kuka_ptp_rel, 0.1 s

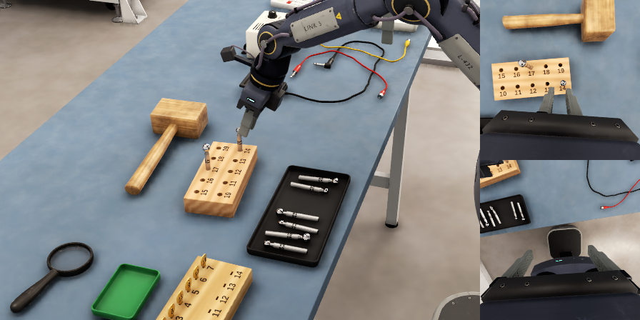R joints -32 29 20 83 -22 86 56, 375 38 291, 0 0 -100, 0 -100 0, 110. L joints -2 41 0 82 -32 41 21, 625 220 104, 35 1 -94, 2 -100 0, 22. Torso joints 526. Camera 60 1336 872, 38 -73 -56, -90 -44 -5

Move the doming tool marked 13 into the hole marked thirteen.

R: PTP_REL {A1 0.01, A2 -0.04, A3 0.00, A4 0.05, A5 0.01, A6 -0.02, A7 0.01}
L: PTP_REL {A1 -0.07, A2 0.27, A3 -0.04, A4 -0.17, A5 -0.04, A6 -0.09, A7 0.10}
